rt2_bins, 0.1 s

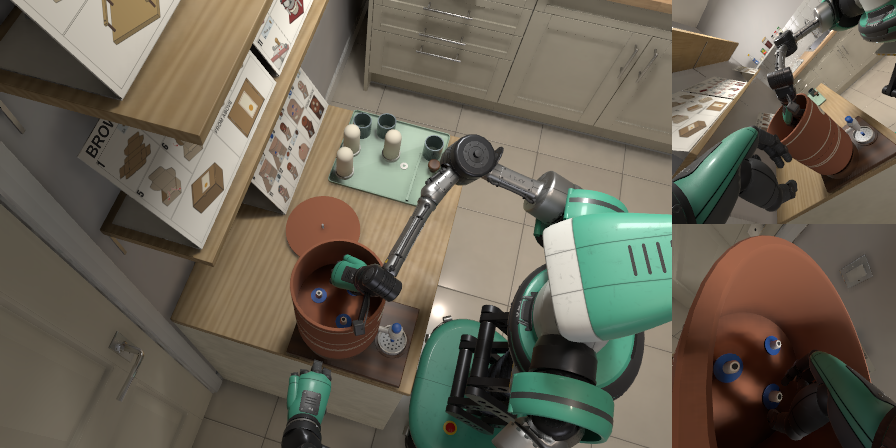R 482 21 241, -18 -26 -95, 98 -14 -14, 25, tips 16 19 124, 15 73 126, 7 45 63, -10 42 56, -22 42 51. L 485 298 388, 19 -25 -95, -4 97 -26, 24, tips 15 -27 124, 23 -67 125, 6 -66 125, -10 -40 66, -22 -40 59. Base. Camera 382 484 1556, 13 -42 -90, -96 -29 0

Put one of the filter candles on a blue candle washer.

0 129 128 142 128 128 128 183 128 130 128 128 127 128 128 127 129 128 128 131 127 129 129 128 128 128 128 128 128 192 128 128 128 128 128 128 128 128 128 128 128 128 128 128 128 128 128 128
